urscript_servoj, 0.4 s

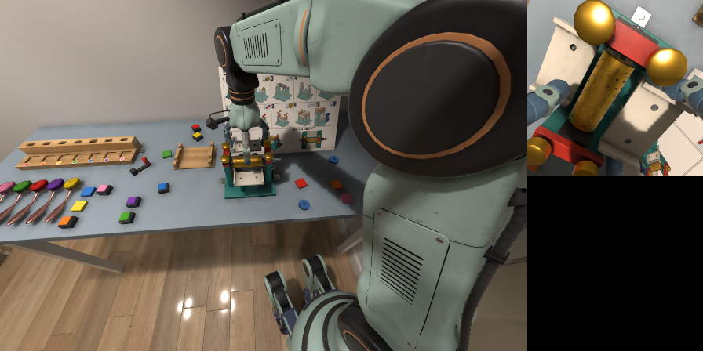R joints -12 8 86 0 77 27, 458 101 130, -9 3 -100, 96 -26 -9, 94, tips 0 -54 147, 49 27 146, -49 27 146. Torso joints 72. Base. Camera 77 185 507, 57 -20 -80, -34 -94 0
servoj([-0.2140, 0.1479, 1.4980, -0.0016, 1.3491, 0.4780])
rq_move(85)
set_thumb([0.000, -0.054, 0.147])
set_index([0.049, 0.027, 0.146])
set_middle([-0.049, 0.027, 0.146])
set_torso([0.072])
set_base([0.000, 0.000, 0.0000])

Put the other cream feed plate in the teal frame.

servoj([-0.2136, 0.1505, 1.5099, -0.0016, 1.3332, 0.4773])
rq_move(111)
set_thumb([0.000, -0.054, 0.146])
set_index([0.008, 0.020, 0.137])
set_middle([-0.009, 0.021, 0.138])
